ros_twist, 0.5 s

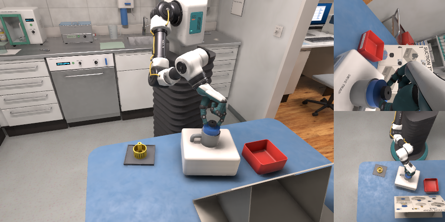R 574 -328 193, 32 -28 -91, 68 73 1, 20, tips 16 23 124, 16 71 125, 6 45 63, -10 43 56, -22 42 51. Base. Camera 969 -798 623, -69 47 -55, 55 83 2

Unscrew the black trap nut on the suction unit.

twist: {linear: {x: 0.006, y: -0.004, z: 0.000}, angular: {x: 0.61, y: 0.10, z: -2.09}}
gripper: {position: 0.021}
thumb: {thumb_x: -0.002, thumb_y: -0.001, thumb_z: 0.000}
index: {index_x: 0.000, index_y: 0.000, index_z: 0.000}
middle: {middle_x: 0.000, middle_y: 0.000, middle_z: 0.021}
ring: {ring_x: 0.001, ring_y: -0.004, ring_z: 0.017}
little: {little_x: 0.001, little_y: -0.004, little_z: 0.010}
cmd_vel: {linear: {x: 0.000, y: 0.000}, angular: {z: 0.000}}
